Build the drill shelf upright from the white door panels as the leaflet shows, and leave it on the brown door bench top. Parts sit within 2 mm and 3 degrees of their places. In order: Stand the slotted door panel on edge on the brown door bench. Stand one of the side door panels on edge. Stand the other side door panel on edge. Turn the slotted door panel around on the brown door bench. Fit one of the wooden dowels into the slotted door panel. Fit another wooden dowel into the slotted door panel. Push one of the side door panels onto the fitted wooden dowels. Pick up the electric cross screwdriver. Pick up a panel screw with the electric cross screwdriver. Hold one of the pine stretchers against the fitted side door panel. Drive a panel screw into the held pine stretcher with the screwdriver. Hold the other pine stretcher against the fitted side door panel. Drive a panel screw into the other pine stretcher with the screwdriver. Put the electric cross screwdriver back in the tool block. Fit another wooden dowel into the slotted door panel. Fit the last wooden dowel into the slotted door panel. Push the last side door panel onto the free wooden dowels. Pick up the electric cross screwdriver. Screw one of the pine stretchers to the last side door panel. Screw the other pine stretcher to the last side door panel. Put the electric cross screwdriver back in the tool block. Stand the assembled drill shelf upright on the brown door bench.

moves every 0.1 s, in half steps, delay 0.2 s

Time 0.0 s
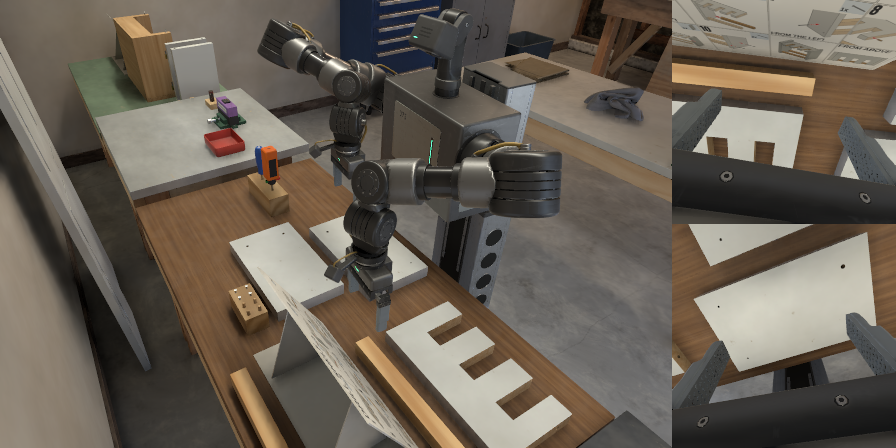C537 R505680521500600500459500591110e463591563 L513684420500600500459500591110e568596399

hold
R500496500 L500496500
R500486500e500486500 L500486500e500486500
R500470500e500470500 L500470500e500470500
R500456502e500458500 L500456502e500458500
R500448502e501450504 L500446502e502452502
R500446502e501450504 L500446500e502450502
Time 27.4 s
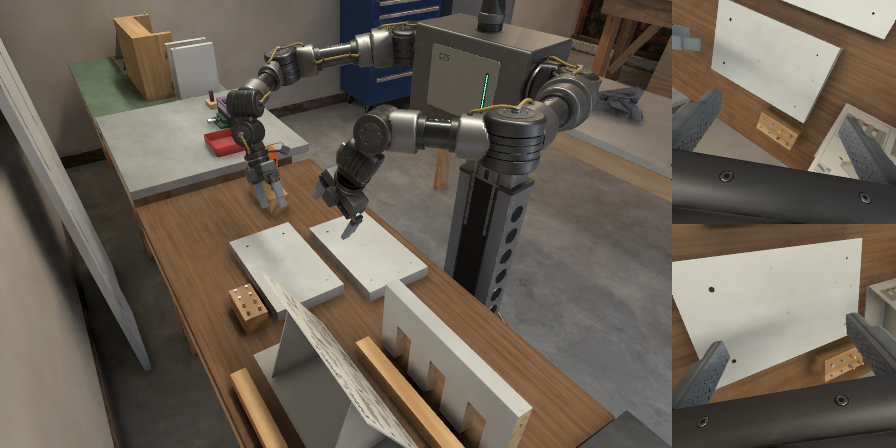C537 R453695535528588462552453429110e458620611 L493665480473588538552547428110e573596433

R499500496 B495500483
R501500494 L501500494
L502502489500498500500
hold
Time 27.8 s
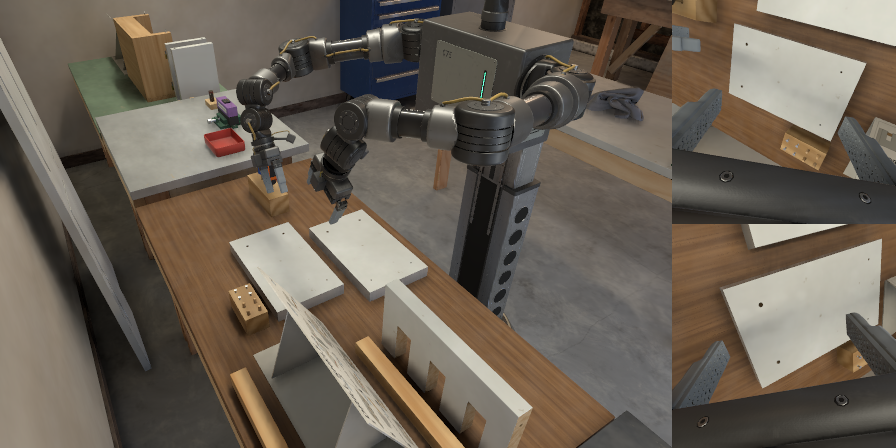C537 R454695550524588459545453425110e467620630 L489665492476588540545547424110e562596439

R500500500
hold
L501498504
hold
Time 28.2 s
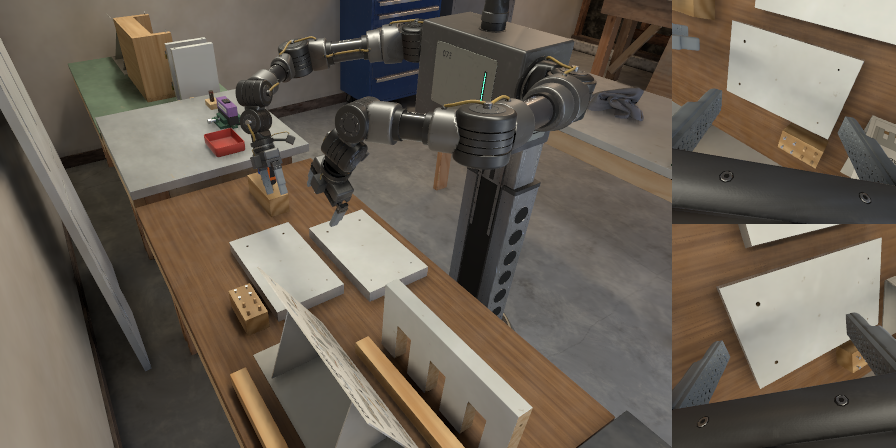C537 R454695549524588460545453424110e467620629 L489665490476588540546547424110e563596439

L500500498
hold
hold
L500502502
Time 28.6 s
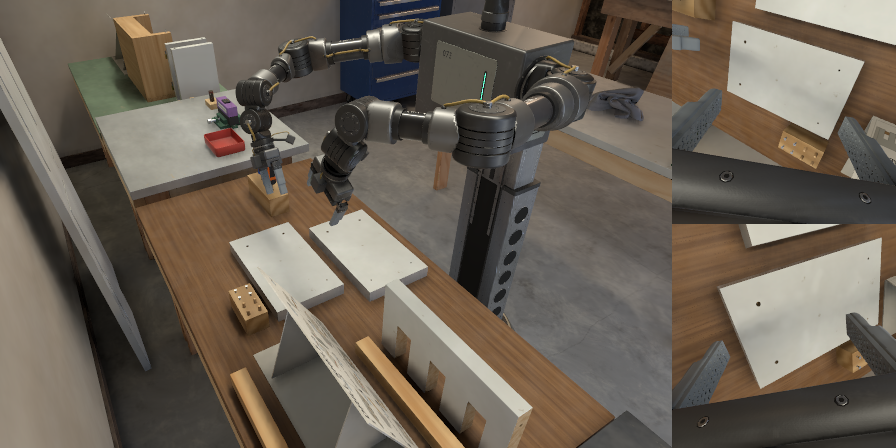C537 R454695549524588460545453424110e467620629 L489665490476588540546547424110e562596439

L502516500
L504536497
L505566495
L505590495
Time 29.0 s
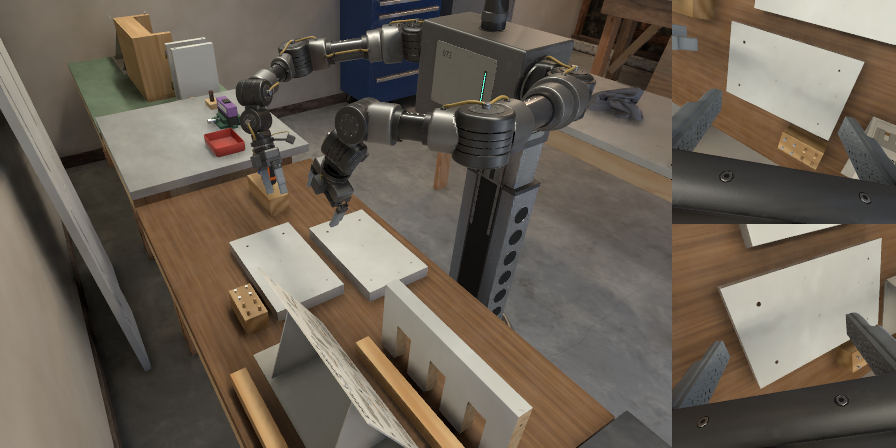C537 R454695549524588460545453424110e467620629 L489667491476589540546546424110e562596439

L505604495
L505600495
L506582497
L504556497
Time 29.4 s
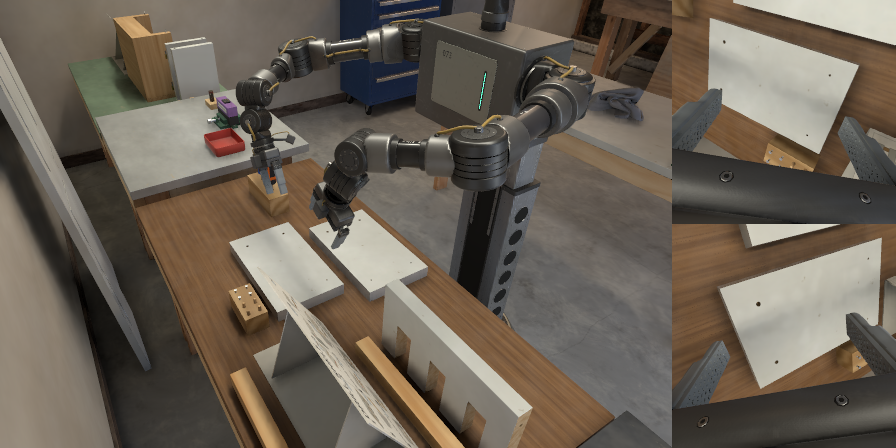C537 R454695549524588460545453424110e467620629 L490685490476588540546547424110e562607439

L502526498
L502510500
hold
hold
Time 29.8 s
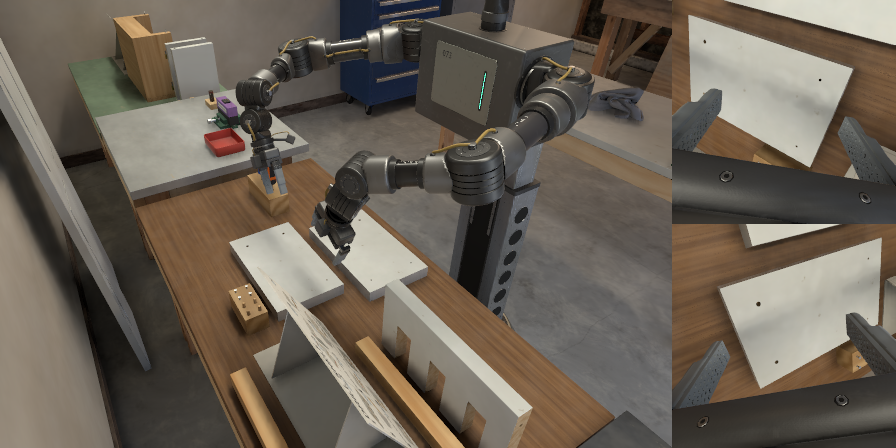C537 R454695549524588460545453424110e467620629 L490695489476588540546547424110e562615440

hold
R502512500 L500510500
R504526497 L500526500
R505548495 L500548502
R507566495 L500566502
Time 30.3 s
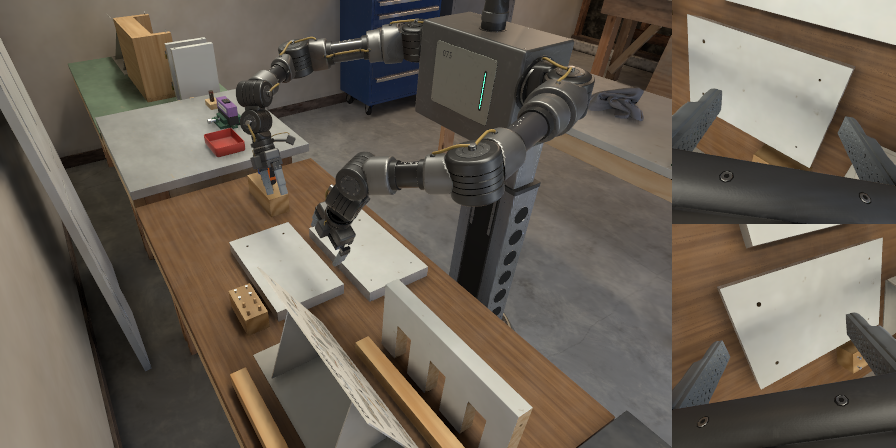C537 R454697549524588460545453424110e467620629 L491697489476588540546547424110e562615440

R507582495 L500582502
R509588492 L498586502
R508584490 L499584504
R509574492 L499574506
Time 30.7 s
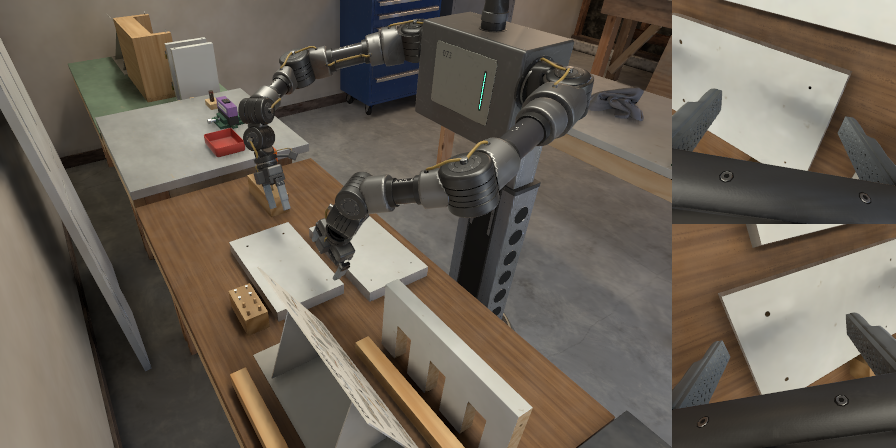C537 R455711548525588460545453424110e468627626 L490710490476588540546547424110e561623442

R507556493 L497556507498502502500
R505542495 L497542505
R503526495 L499526504
R504516497 L499516504
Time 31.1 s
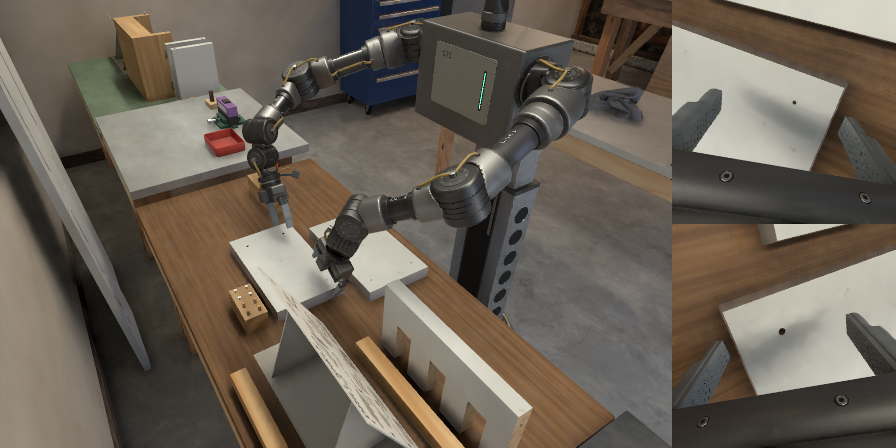C537 R457724546525588460545453424110e471635621 L490724491476588540545547424110e560633447

R502508498 L500508502
hold
R500500500 L500500500
hold
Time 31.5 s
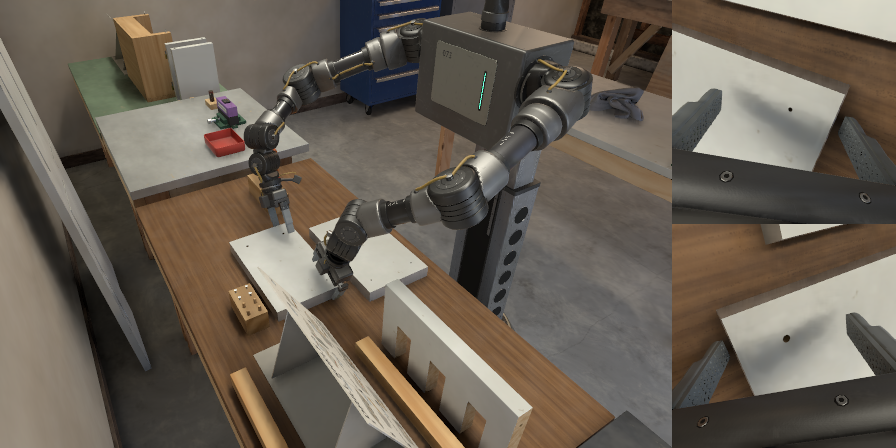C537 R457728546524588460545453424110e471638619 L490727491476589540545547424110e559635449

hold
R502500498 L498500502
R503500495 L497500507
R506498491 L494500511502498500500
R508498488 L492500514
R510498486 L490500514
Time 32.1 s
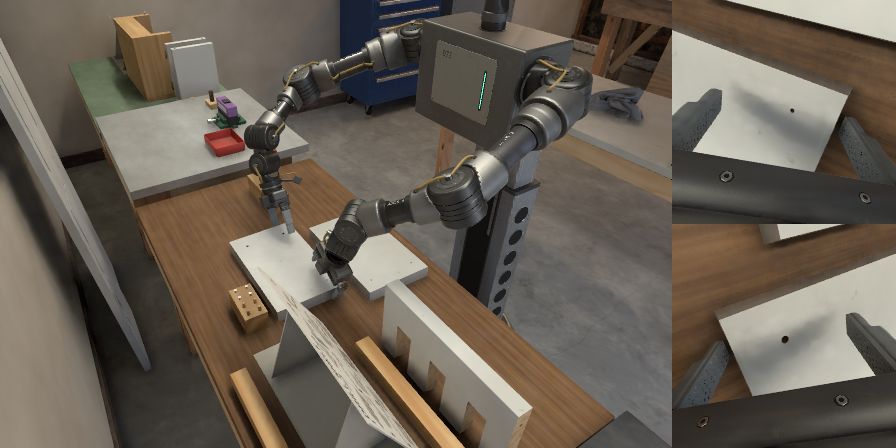C537 R457728545524588460545453424110e471638619 L489728492476588540545547424110e559636450

R511498484 L489498518
R513498481 L488498521
R514496479 L486496523
R514492479 L486492523
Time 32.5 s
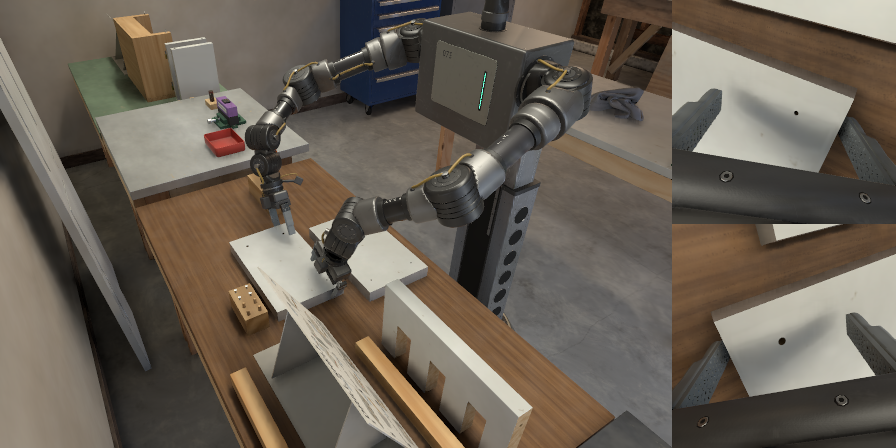C537 R458728544523589462546455423110e471638618 L489728493477590538547544424110e558636451

R514488479 L488488523
R512480479 L488480523e499492496
R512470479 L488470523
R512460477 L486460521
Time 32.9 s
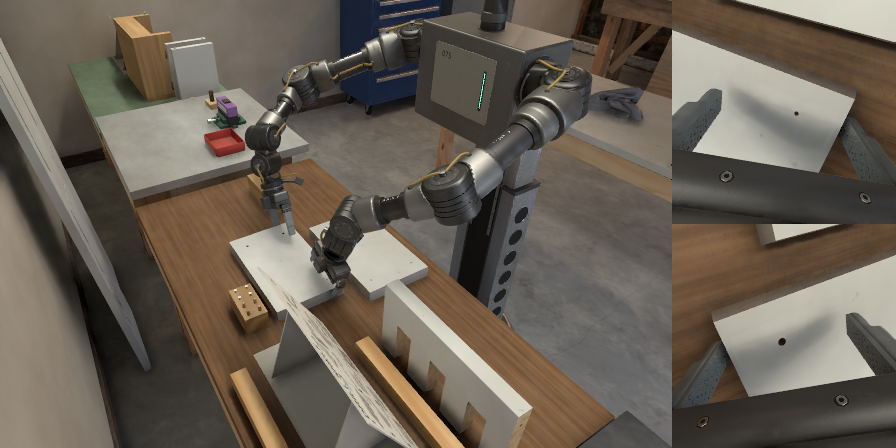C537 R458728544523590463546457422110e471638618 L488728493478590537547543423110e557635452

R510452478 L484452521
R505442475 L481442518
R501434471491498498500 L477436517
R496428468 L472430513
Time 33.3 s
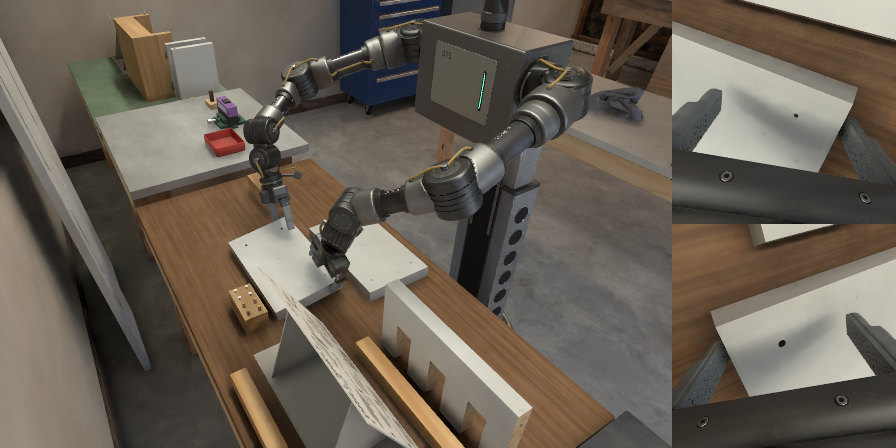C537 R457721544523590463545457422110e470635619 L488721492478590537547543423110e556631450

R493426465 L467426510
R489424463 L463424507
R484426460 L460428505
R480428457 L456430504509500506500
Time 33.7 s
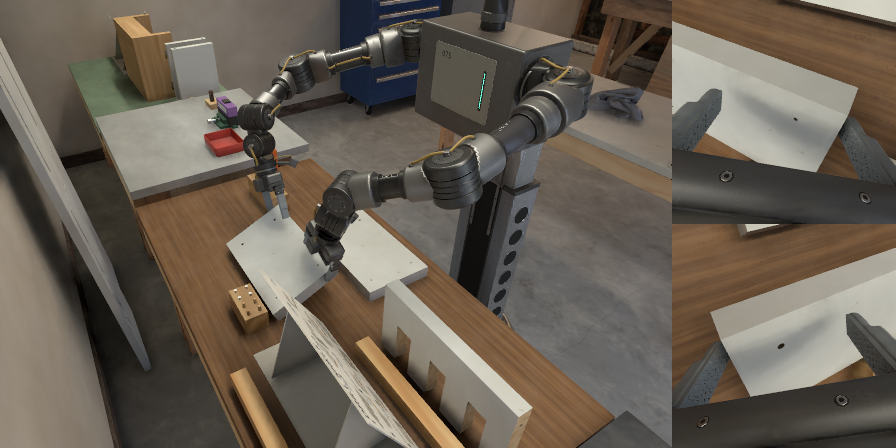C537 R454709542522590463546457422110e468628619 L484709490478590537547543423110e555623449

R477432455 L455434500
R475436456 L453440501
R477442455 L453446501
R478448457 L454452503
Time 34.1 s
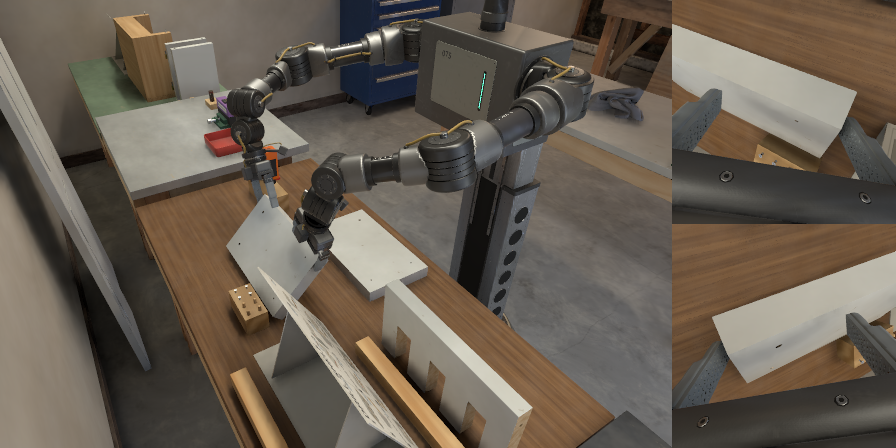C537 R447698538522590463546457422110e467620613 L477697486478590537547543423110e552615451

R480452457 L456456502
R484454458 L460458505
R489456461 L467458508
R496458466 L472460513
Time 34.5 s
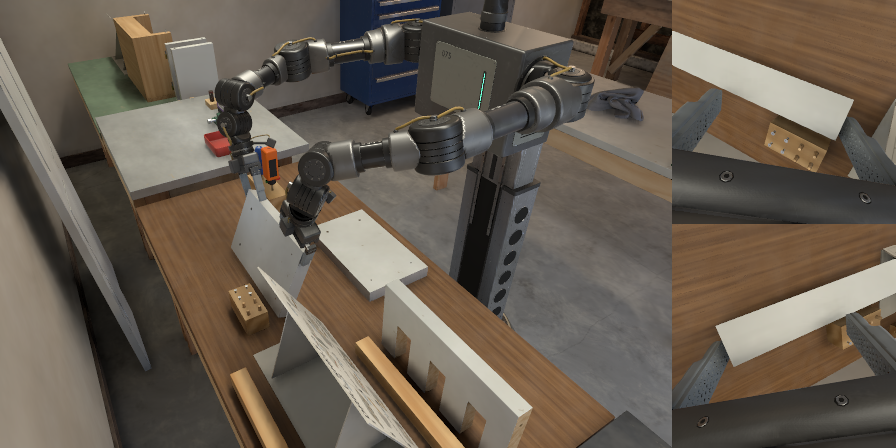C537 R440690534522590463546457422110e467614604 L470689482478590537547543423110e547609457

R503460473 L479462516
R510466476 L486468521
R512474477 L488474523
hold
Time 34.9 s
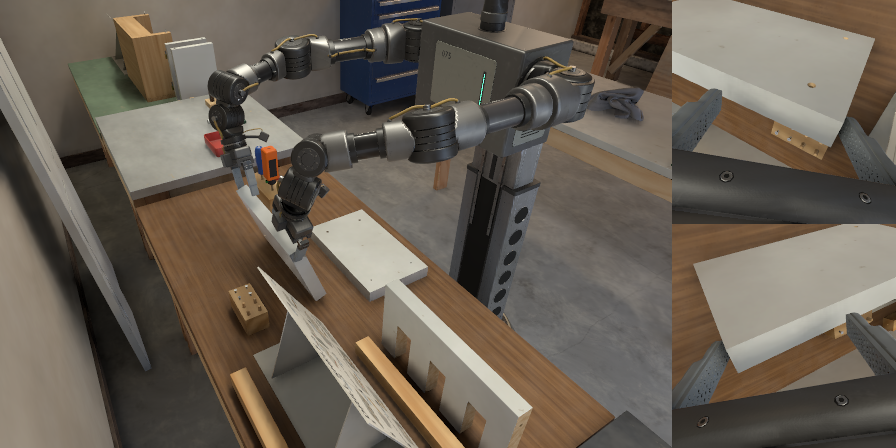C537 R436684532522590463546457422110e468609597 L467684480478590537547543423110e545606462

hold
hold
hold
hold
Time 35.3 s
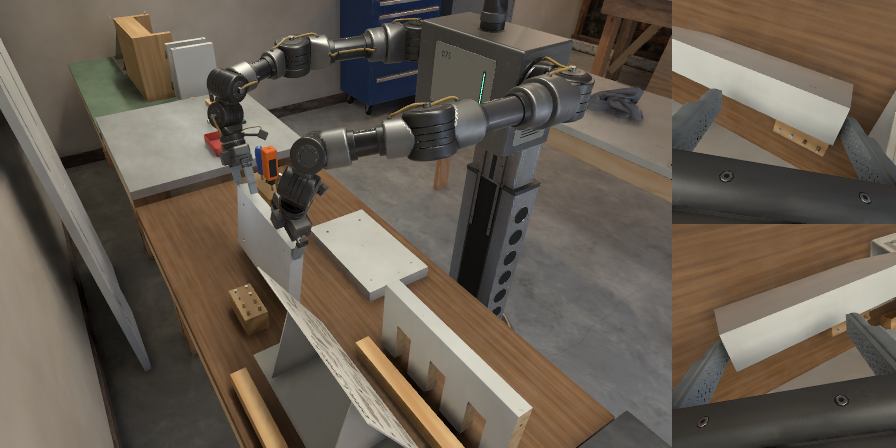C537 R436683531522590463546457422110e468608596 L466683480478590537547543423110e544605462

hold
hold
hold
hold
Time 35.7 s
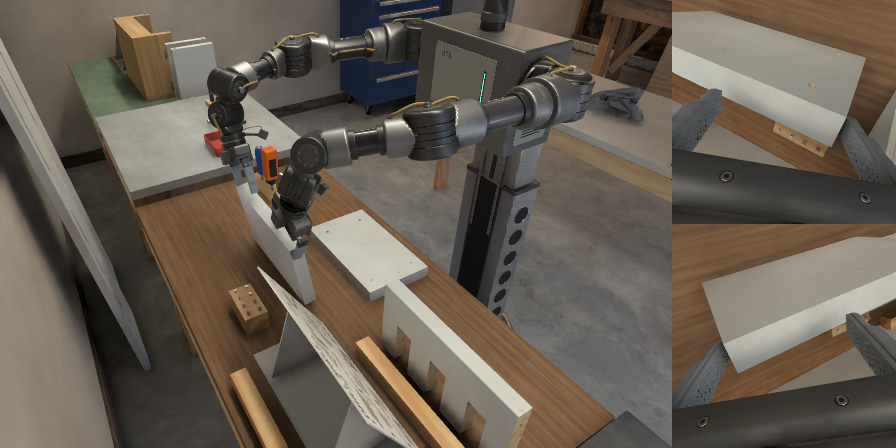C537 R436683532522590463546457422110e468608596 L467683480478590537547543423110e544605462

hold
R517492481 L492492524
R517498481 L492498524
R516506479 L492504524
R516510479 L492508524
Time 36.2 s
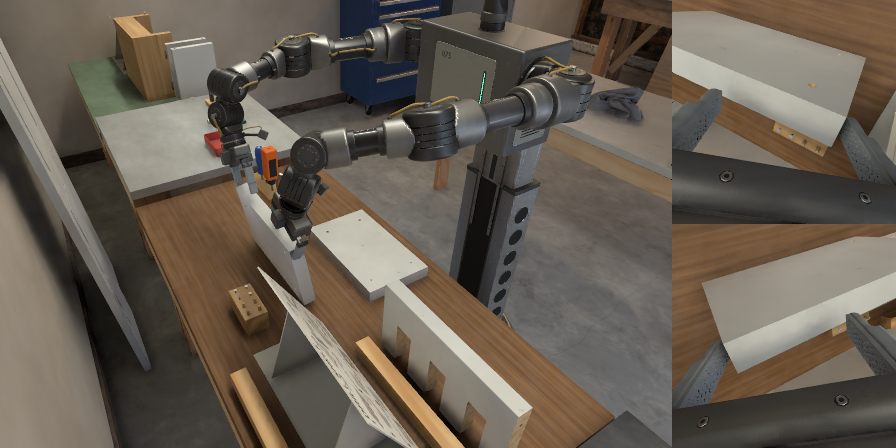C537 R436683532522590463546457422110e468608596 L466683480478590537547543423110e544605462

R516508479 L492508524
R517504481 L490506524
R517498481 L490500524
R516496479 L492500524
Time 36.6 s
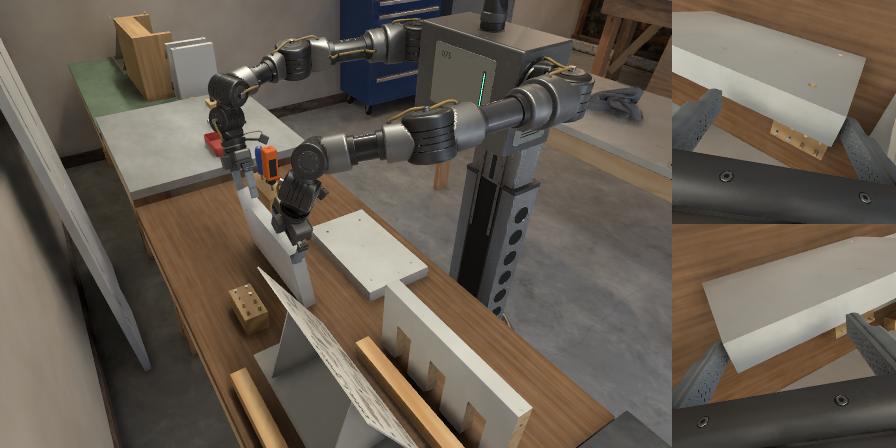C537 R436687531522590463546457422110e468610596 L466686480478590537547543423110e544607462

hold
hold
hold
R517496481 L493500526
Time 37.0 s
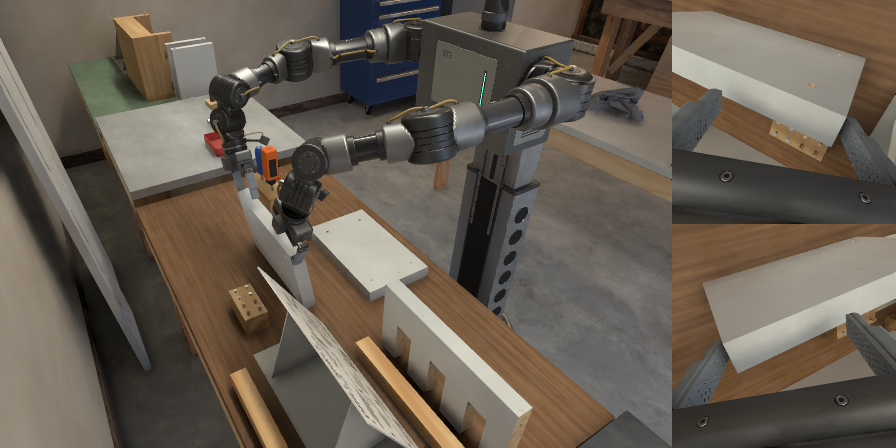C537 R436687532521590463546457422110e469611596 L467687480478590537547543423110e544608463

R519498482 L495500527
R524498485 L499500529
R526498487 L504502532
R528500489 L504502532
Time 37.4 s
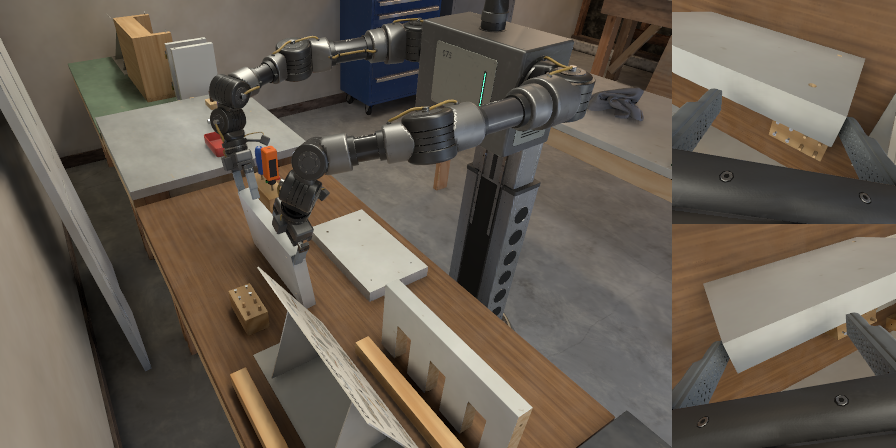C537 R437687532521590463546457422110e468611597 L467687480478590536547543423110e544608462

R528500487 L504502532
R528500487 L504504532
R526500487 L504504532
R524500485 L502504530
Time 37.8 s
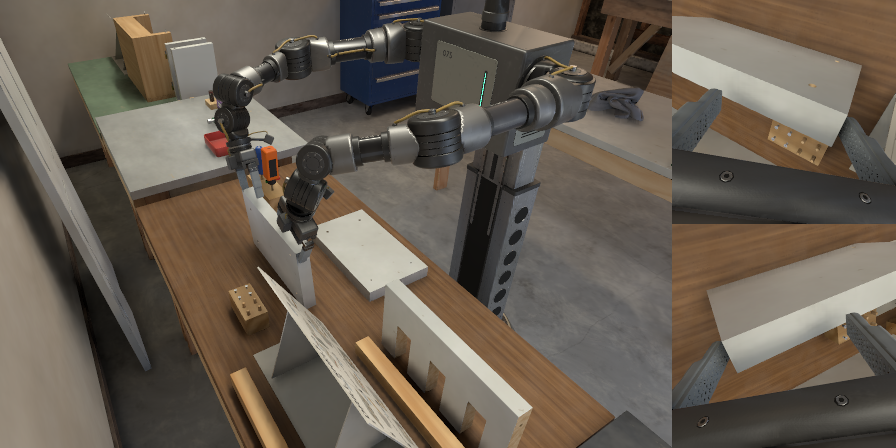C537 R439687534521591463546458422110e467612601 L470687482478590536547543423110e546608459

R521500482 L497504527
R517500481
hold
L490502522
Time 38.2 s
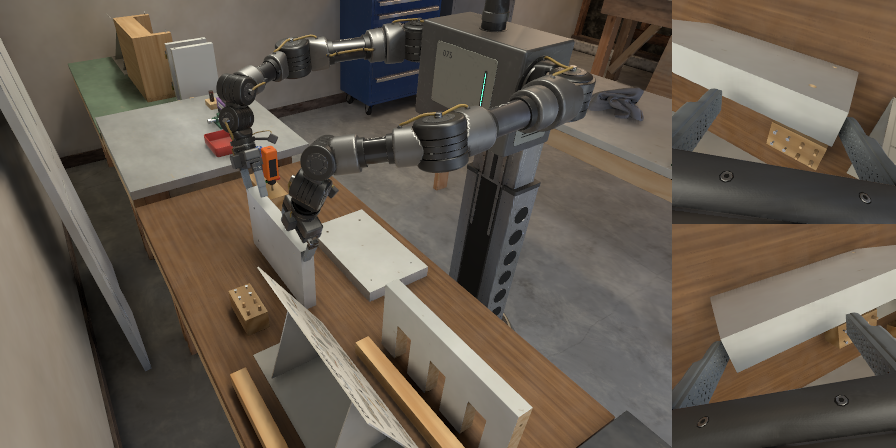C537 R442688535521591463546458422110e467613605 L472687483478591536547542423110e548608456

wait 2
R511500482 L492502520
R510500486 L495502515
R506500491 L498502511
R502500498 L503502504
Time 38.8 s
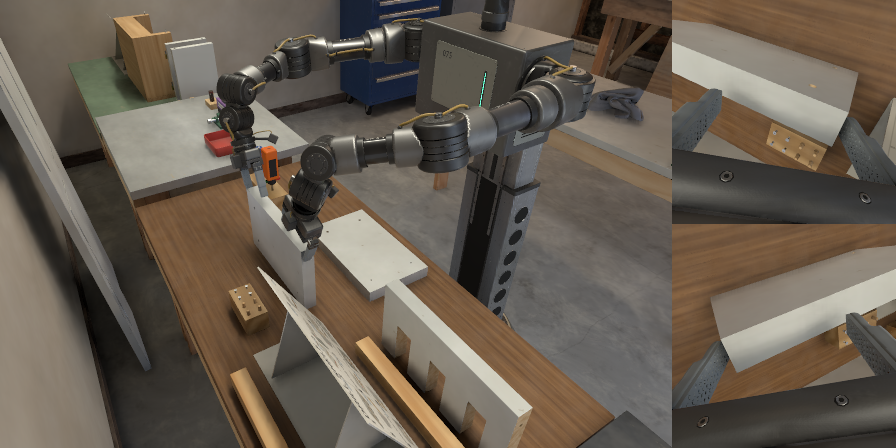C537 R442687535521591463546458422110e467613606 L472687483478590536547543423110e548608455

R497500505 L506504497
R494502511 L508504490
R492502514 L508502486
R494498509 L506496489
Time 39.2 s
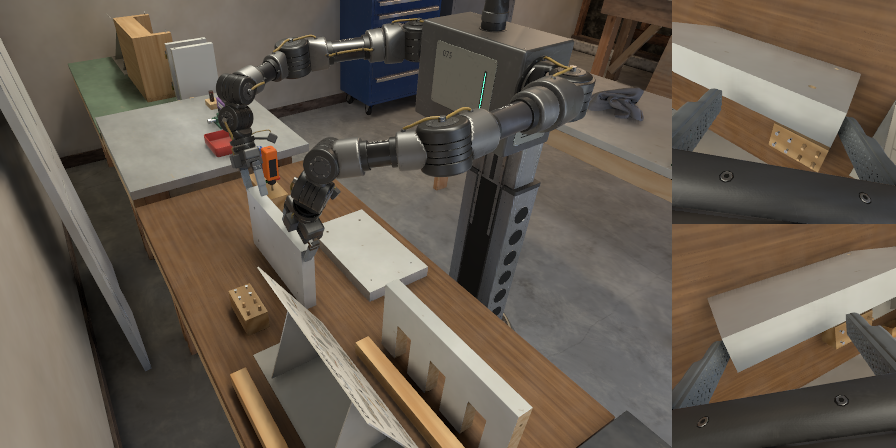C537 R442687535523589461546455424110e467613607 L473687483477589539546546424110e550609453

R497488507 L505486493
R499476504 L503474495
R501460504 L508458499
R503448506e499462516 L516448499
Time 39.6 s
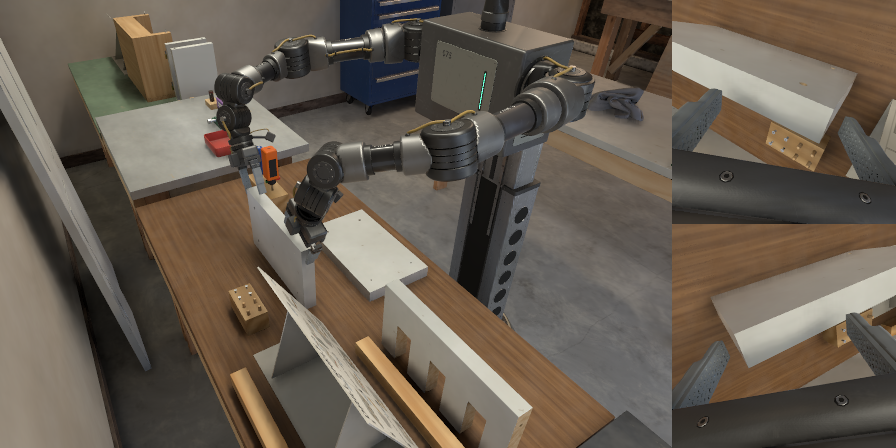C537 R440687537524588460546453424110e466613609 L474687481476588540546547425110e552609450

R518448509e494460532 L535456504
R541458513e497472549 L561478509
R571478519e495502568 L590510515
R594496523e500520577 L612536522e580526428
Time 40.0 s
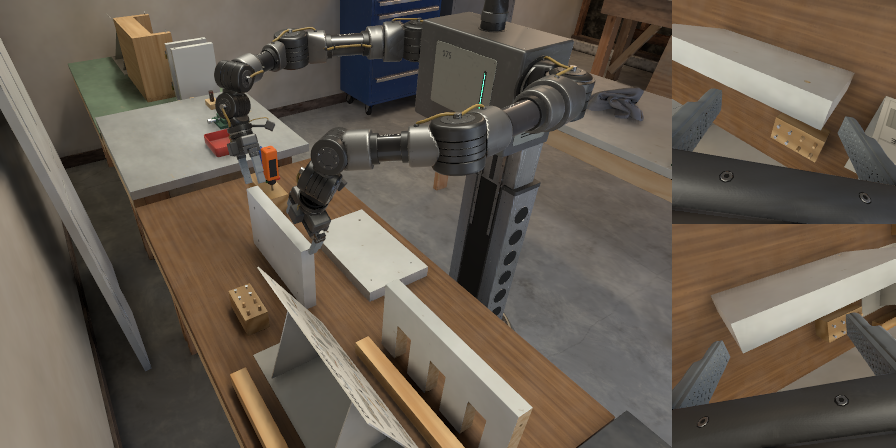C537 R441678538524588460546453424110e466607612 L477678481476588540546547425110e556604446

R611516528 L627554527
R617526527500500498500 L628556529
R615542525 L619554528500502498500
R608556522 L606550525
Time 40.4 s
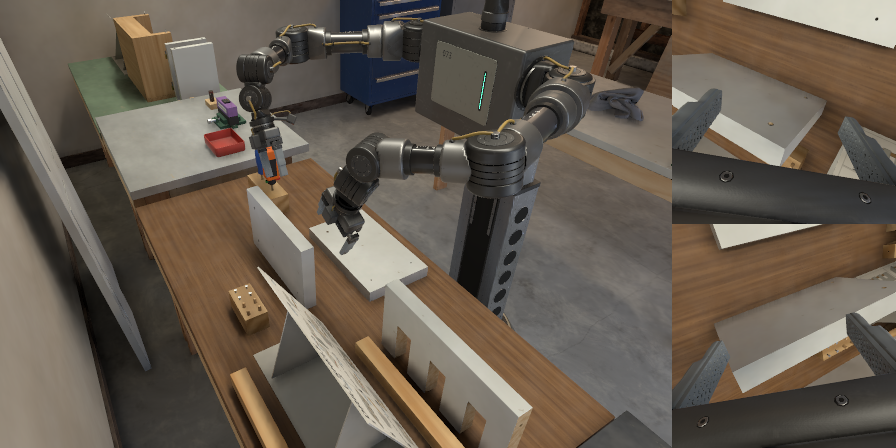C537 R459676542523589460546454424110e466609627 L498684485475588540546547425110e570608432

R589564520 L579538518
R570566517 L553526512
R549554511 L526512507
R532540508
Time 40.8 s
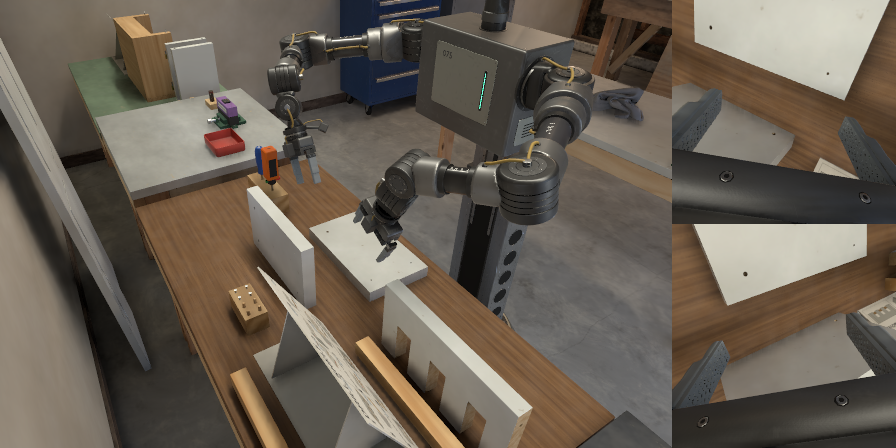C537 R480687547524588460545453424110e468618635 L519693489476589540546546424110e583616425

R515520505 L502502500500500500500
R507508503
hold
hold
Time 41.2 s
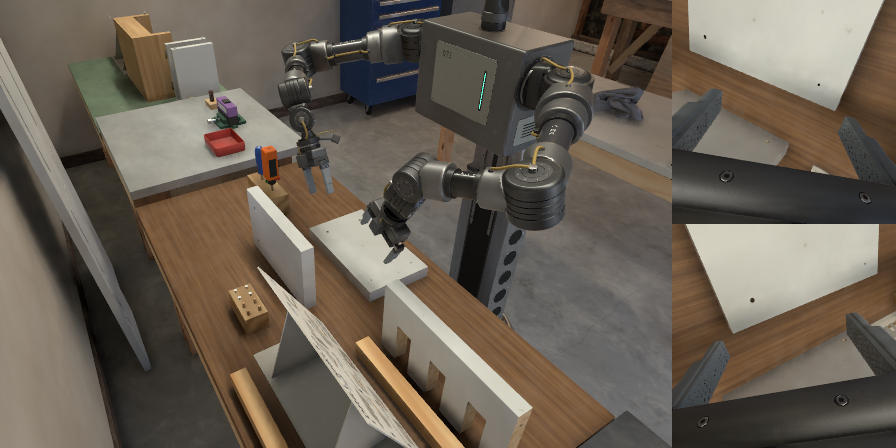C537 R487695548524588460545453424110e469624637 L523695490476589540546546424110e585617424

R502512500 L500512500
R502526500 L498526500
R502550498 L498548502
R501566496 L498566502e498538509
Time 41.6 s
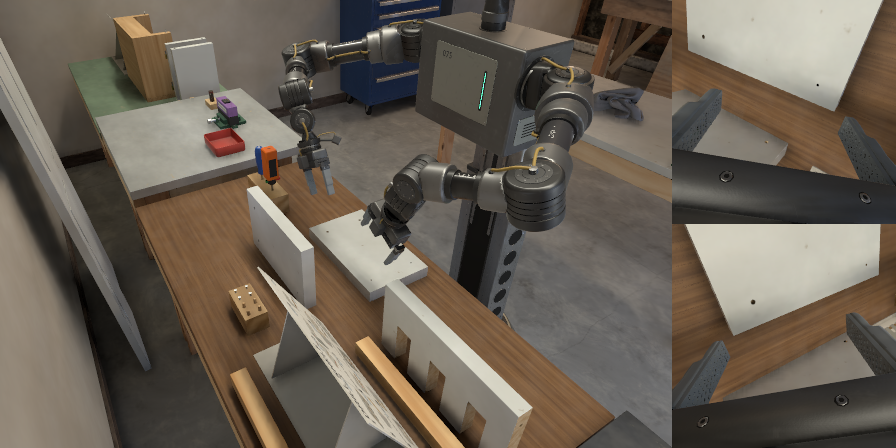C537 R488697548524588460545453424110e469625637 L523697490476589540546546424110e585618424

R504582497 L500582502e496548513
R504588497 L498588502500500502500e499552514
R506586497 L499584504
R505574493 L499574504
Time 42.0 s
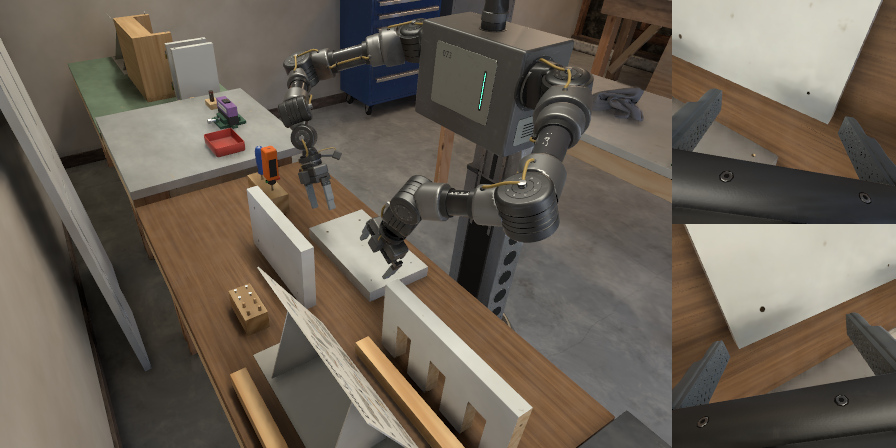C537 R488710548525588460545453424110e471632635 L523710490476589540546546424110e584625426

R505558493 L497558505
R503542495 L497544507
R503528495 L497528507
R502518498 L499518504
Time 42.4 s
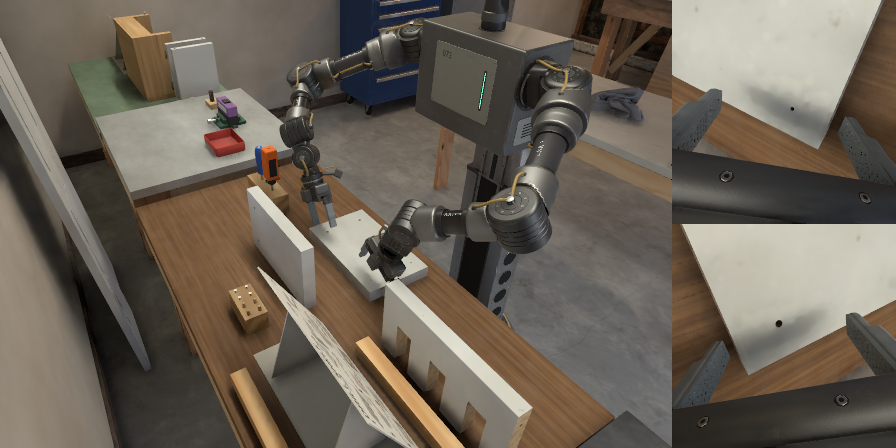C537 R489724547525588460545453424110e473641632 L522724491476588540545547424110e583635429

R502508498
hold
hold
hold
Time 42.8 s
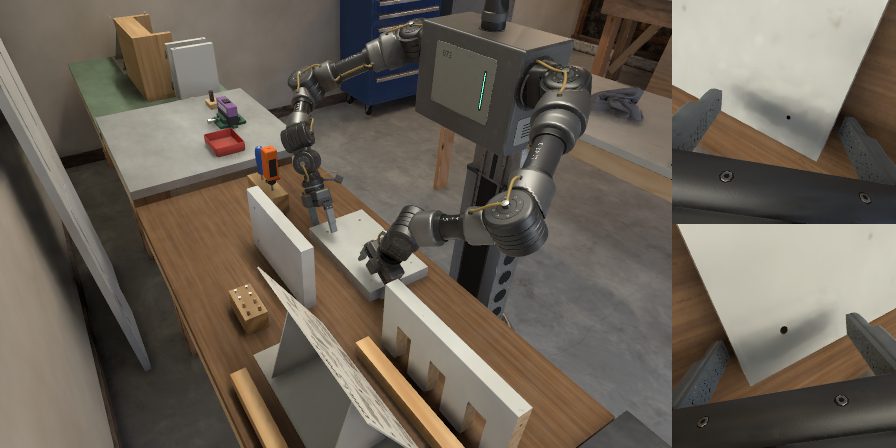C537 R489728546524588460545453424110e474643631 L522728492476588540545547424110e583638431

R502500498 L498500502
R503500495 L497500505
R507500493 L496500509
R508498488 L492498512
R508498486 L490498514
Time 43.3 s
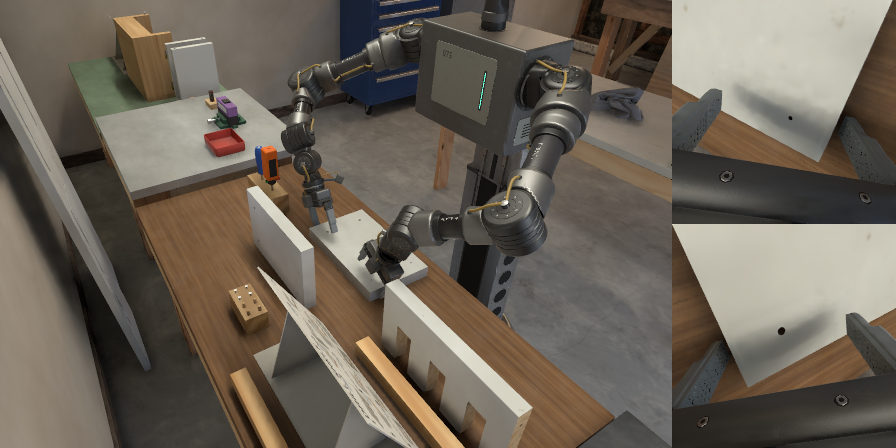C537 R490728545524588460545453424110e474643631 L521728492476588540545547424110e582638431

R511498484 L489498516502500500500
R512496479 L489498518
R514496479 L488496521
R514492479 L488492521
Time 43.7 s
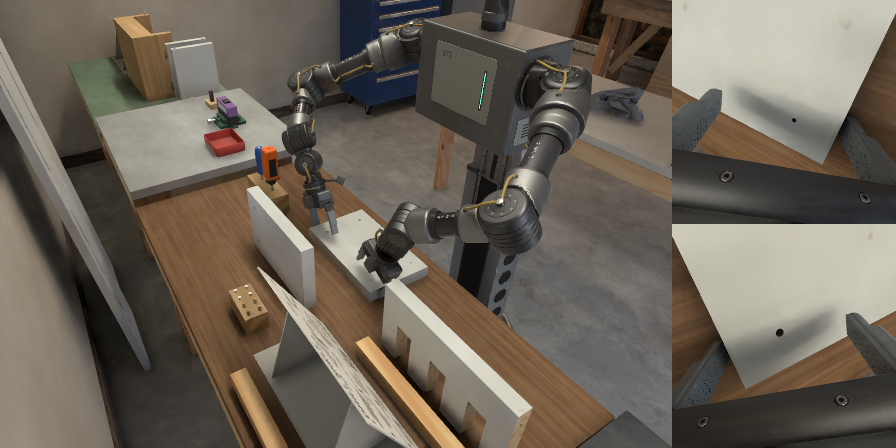C537 R490728545523590462546456423110e474643629 L521728493477590538547544424110e581638432

R514486479 L488488521
R514478479 L488478521
R512468479 L488468521
R512458477 L488458521
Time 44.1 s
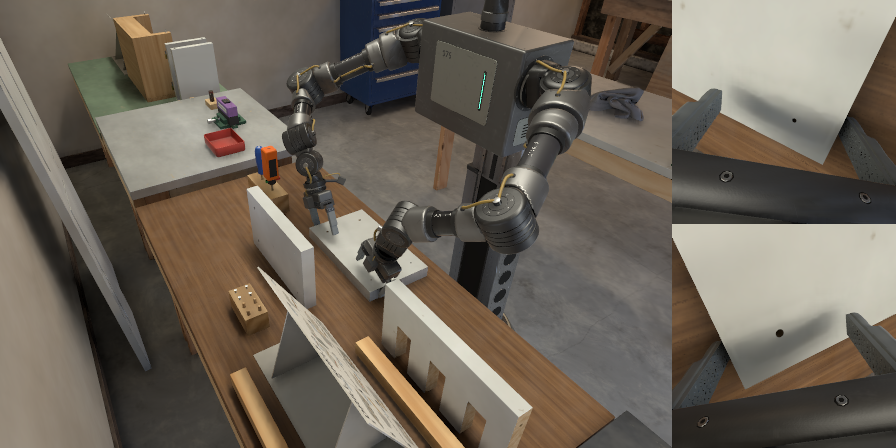C537 R490728545522590463546457422110e474643628 L521728493478590537547543423110e579638433

R510450478 L485450519
R508440476 L483440519
R505432475 L481434516
R503424473 L478426514e498460488
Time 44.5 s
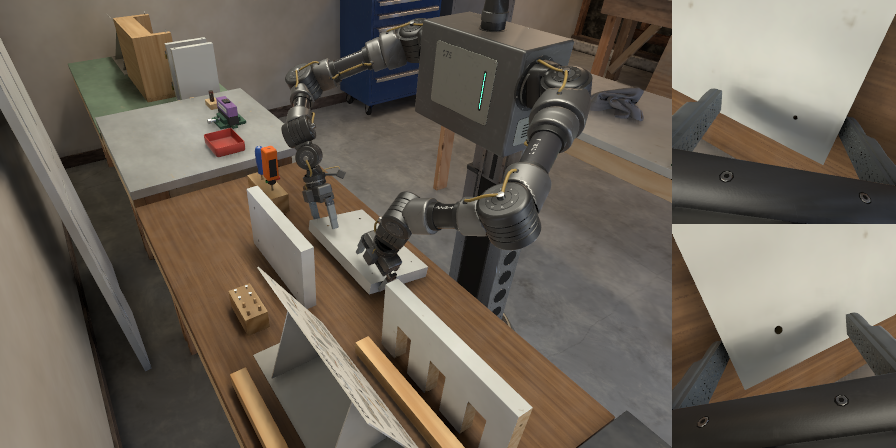C537 R490722545522590463546457422110e473640628 L520722493478590537547543423110e579634431

R501420471 L476422513e498456488
R498418470 L474420511e496456491
R496420468 L469420510
R494424467 L467424508
